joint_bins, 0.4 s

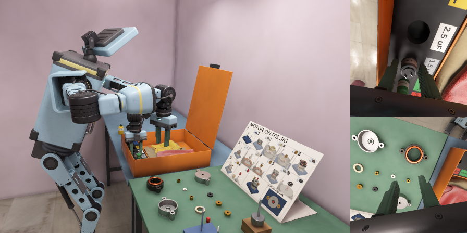R joints 113 78 -89 106 92 -95 -12, 424 -454 246, 0 -1 -100, -64 77 0, 36. L joints 96 -12 -103 88 72 -71 25, 322 -180 69, 4 -17 -98, 98 19 0, 37. Torso joints 461. Base. Camera 291 -1415 642, 18 94 -28, 98 -17 5

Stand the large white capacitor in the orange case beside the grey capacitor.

128 128 128 128 128 128 128 83 143 135 145 145 140 112 134 85 128 128 128 128
